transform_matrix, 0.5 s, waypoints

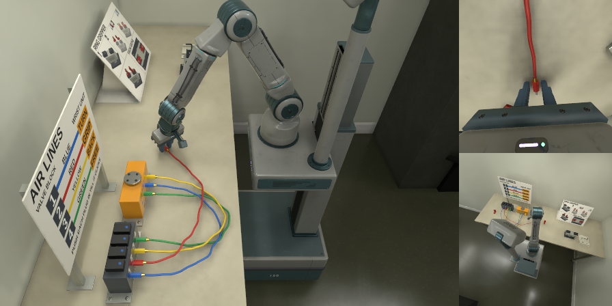R 499 76 16, 21 -23 -95, 74 67 0, 24. Base. Camera 309 1049 976, -4 -70 -71, -100 2 4
matrix: -0.641 0.739 0.209 0.499 0.702 0.674 -0.229 0.076 -0.310 0.000 -0.951 0.016; gripper: 0.024
base: 0.000 0.000 0.000

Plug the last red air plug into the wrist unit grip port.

matrix: -0.641 0.738 0.210 0.499 0.702 0.675 -0.228 0.076 -0.310 0.001 -0.951 0.016; gripper: 0.000
